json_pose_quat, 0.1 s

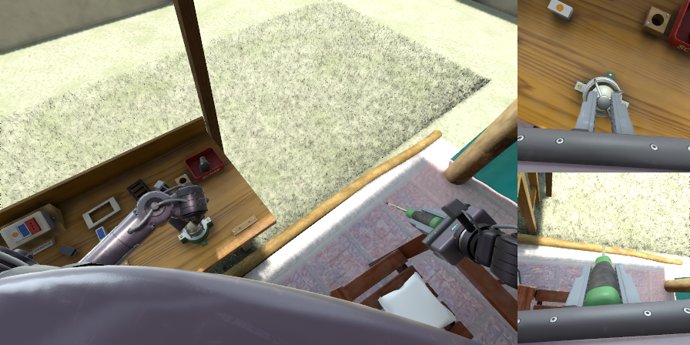R 404 -316 312, 61 18 -77, 71 -55 44, 29. L 356 285 152, 16 36 -92, 91 -42 0, 16. Base. Head 11 57. Camera 121 13 840, 53 11 -84, 20 -98 0
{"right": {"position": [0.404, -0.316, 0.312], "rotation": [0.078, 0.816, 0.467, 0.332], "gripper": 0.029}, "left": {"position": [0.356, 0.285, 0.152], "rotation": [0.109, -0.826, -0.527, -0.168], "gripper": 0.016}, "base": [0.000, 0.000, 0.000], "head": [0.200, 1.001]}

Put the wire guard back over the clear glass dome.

{"right": {"position": [0.403, -0.316, 0.313], "gripper": 0.000}, "left": {"position": [0.355, 0.285, 0.152], "rotation": [0.110, -0.826, -0.526, -0.169], "gripper": 0.000}}
